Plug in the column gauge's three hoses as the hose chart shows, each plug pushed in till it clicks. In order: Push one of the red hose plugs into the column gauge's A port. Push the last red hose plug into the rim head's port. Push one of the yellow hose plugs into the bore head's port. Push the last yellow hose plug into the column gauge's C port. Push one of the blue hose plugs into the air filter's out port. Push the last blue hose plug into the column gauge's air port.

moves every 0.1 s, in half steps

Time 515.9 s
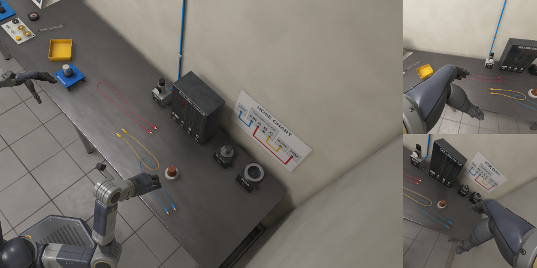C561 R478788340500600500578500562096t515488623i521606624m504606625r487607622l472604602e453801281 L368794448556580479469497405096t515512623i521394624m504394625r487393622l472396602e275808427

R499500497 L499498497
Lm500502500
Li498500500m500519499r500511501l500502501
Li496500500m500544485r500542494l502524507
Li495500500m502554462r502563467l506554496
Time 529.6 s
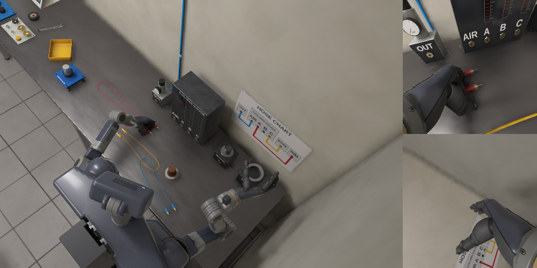C561 R589766355536483592593500464096t515488623i521606624m504606625r487607622l472604602e565851318 L473902460533590471435499424014t517473606i518433607m506456574r490460567l479461560e400871390

hold
Lt500501501i499499501
hold
L499504496t501497501i500503501
Lt500496501i500504501
Lt500496500i500505500
Lt500497500i501505500
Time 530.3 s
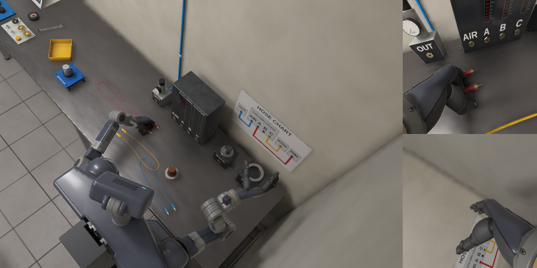C561 R589766355536483592593500464096t515488623i521606624m504606625r487607622l472604602e565851318 L473902460533590471435499424009t518470606i518437608m506456574r490460567l479461560e400871390

Li501505500
L499502498t499498500i500504500
Lt499497500i500504500
Lt500500499i500501500r500500499
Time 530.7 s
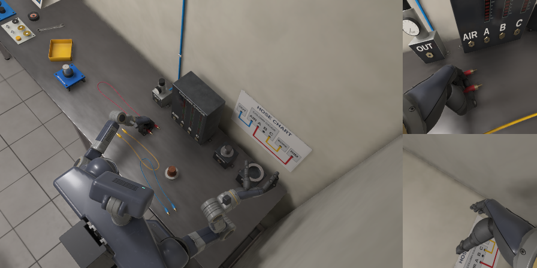C561 R589766355536483592593500464096t515488623i521606624m504606625r487607622l472604602e565851318 L473902460533590471435499424004t518468606i518441608m506456574r490460567l479461560e401871390

Lt500497498i501503498m500500498r500500498l500500498
Lt500494497i501506497m500500497r500500497
Lm500500497r500500497l501500497
Lt500493497i501508496m500500497r500500497
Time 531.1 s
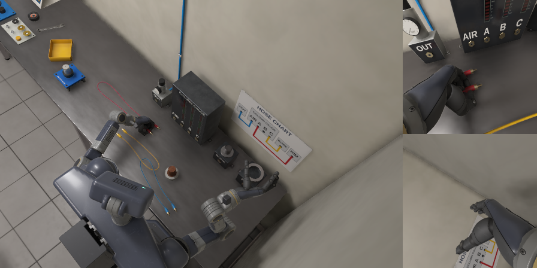C561 R589766355536483592593500464096t515488623i521606624m504606625r487607622l472604602e565851318 L473902460533590471435499424002t518466605i519442607m506456571r490460564l479461558e401871390

L499496496t502486493i503514492m500500497r500500497l501500497
L499490496t502481489i504519488m500500497r500500497
L499478498497496499500t502482490i504517489m500500497r500500497l500500498
L501466497494490500500t502484492i503515492m500500497r500500497l500500498
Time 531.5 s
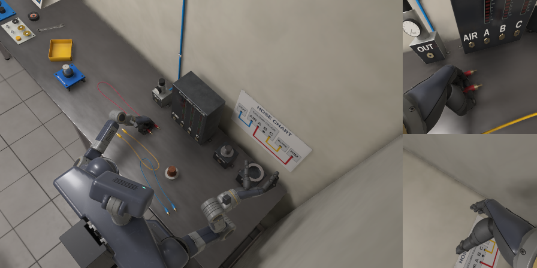C561 R589766355536483592593500464096t515488623i521606624m504606625r487607622l472604602e565851318 L473900460533590470436498423001t518466605i519443607m506456568r491460560l479461555e400871390

L503458497489480500500t501489495i502511495m500500497l500499498
L504456494486470497500t501491495i502510495m500500497r500499497l500499498
L506456493483466496500m500500497l500499498
L509456490481468496500m500499498r499499499
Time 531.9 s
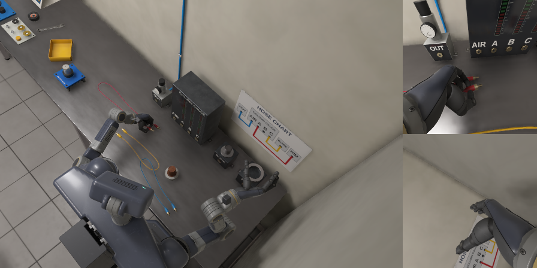C561 R589766355536483592593500464096t515488623i521606624m504606625r487607622l472604602e565851318 L474891460541586469453491412001t518466606i519443608m506456564r491460557l479460552e400870391

L515458488481468496500e497492510
L520464486482466498500r499498500l500499499
L525470482482466498500
L531476480483466496500
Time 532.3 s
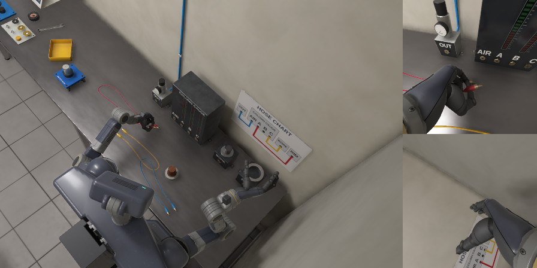C561 R589766355536483592593500464096t515488623i521606624m504606625r487607622l472604602e565851318 L478883457550581469476479405002t518466606i519443608m506455563r490458556l478459551e400869393

L537484479483466496500
L539494479482468498500
L540504480482468498500
L540510482484466498500e523508510
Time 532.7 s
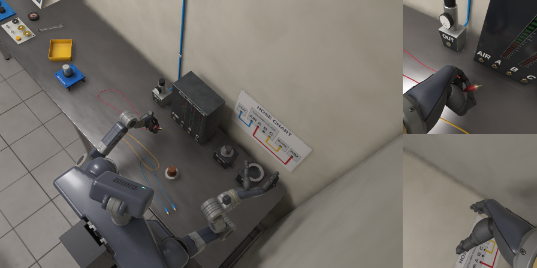C561 R589766355536483592593500464096t515488623i521606624m504606625r487607622l472604602e565851318 L487881453559576473499467406002t518466606i519443608m506455563r490458556l478458551e405871394

L539516485484466498500
L538520488482466498500
L537522490483468500500
L535524495483468500500
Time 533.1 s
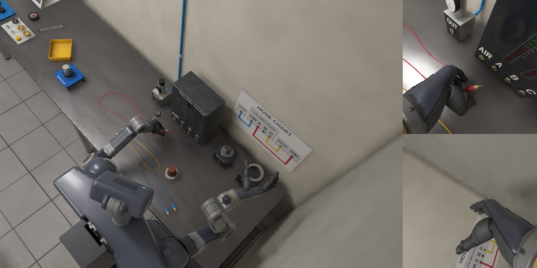C561 R589766355536483592593500464096t515488623i521606624m504606625r487607622l472604602e565851318 L496886451566572480522455414002t518466606i519443608m506455563r490458556l478458551e411873396

L534524500482466498500
L534524504482466498500
L534524510483468500500
L532520516485468499500e533488530
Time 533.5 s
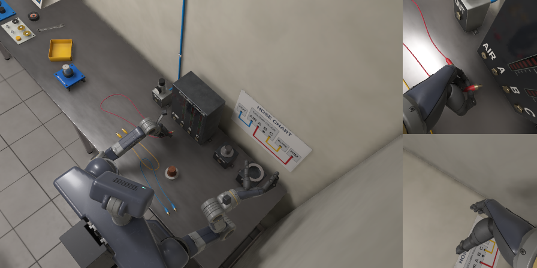C561 R589766355536483592593500464096t515488623i521606624m504606625r487607622l472604602e565851318 L504891453571569487542444429002t518466606i519443608m506455563r490458556l478458551e420874400

L528514517485466499500t501489495i502511494r500499499
L523508515485468499500
L518504512489476498500
L513502512493486498500
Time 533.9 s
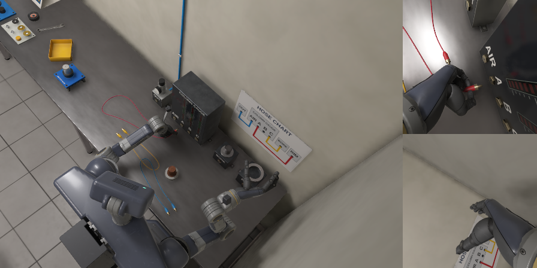C561 R589766355536483592593500464096t515488623i521606624m504606625r487607622l472604602e565851318 L510894457573568496556437447002t517466606i519443608m506455563r490457556l478458550e426872405

L509498507496494500500
L506498504
hold
hold
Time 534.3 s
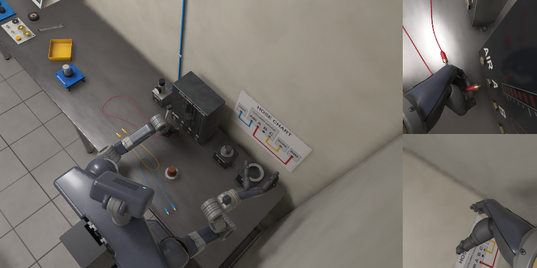C561 R589766355536483592593500464096t515488623i521606624m504606625r487607622l472604602e565851318 L511894458574568497557435450002t517466606i519443608m506455563r490457556l478458550e428870407

hold
L504498505503496501500
L509496512501492502500
L511496513
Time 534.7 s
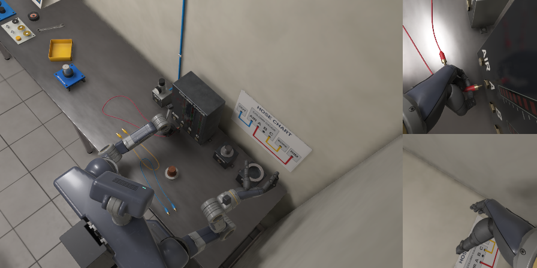C561 R589766355536483592593500464096t515488623i521606624m504606625r487607622l472604602e565851318 L513894460573568499559436451002t517466606i519443608m506455563r490457556l478458550e429870408

L510498509
L507498508
L505496509
L505494509
